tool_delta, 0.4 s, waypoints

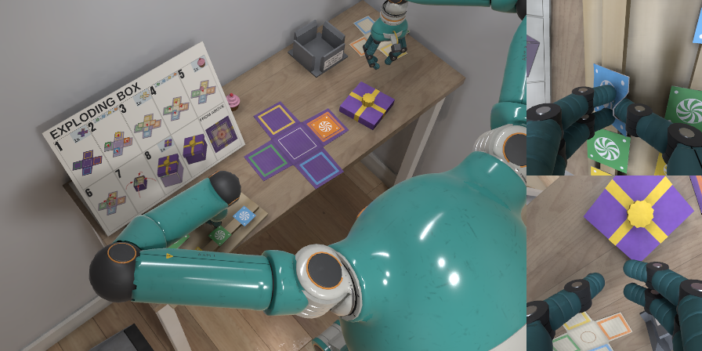R 309 1111 1035, 1 100 -1, -99 1 -15, 16, tips 0 -17 145, 12 16 146, -12 16 146. L -149 1189 624, -29 92 25, 68 38 -62, 0, tips 0 7 145, 12 -7 146, -12 -6 146. Base. Camera 2021, 0 85 52, 100 0 0

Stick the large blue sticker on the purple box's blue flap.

R500500500500500500501t500499500i500500500m500500500 L500496491t500492496i500506497m500506497 B500500500
